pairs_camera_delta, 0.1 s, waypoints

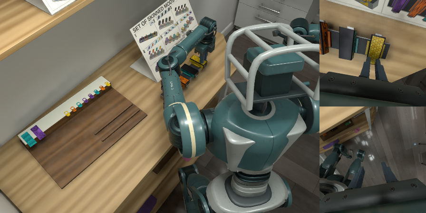R 509 -156 1185, 3 59 80, 76 -54 37, 50. L 219 -238 1423, 3 60 80, 62 -64 45, 14. Base. Camera 1876, -3 -60 -80

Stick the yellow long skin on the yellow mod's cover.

R: position x=+0 y=+0 z=+0 | L: position x=+0 y=+3 z=+4 rotation rx=-0.4 ry=-0.3 rz=+0.3 grip=-2 | base forward=+0 left=+0 turn_left=+0.0
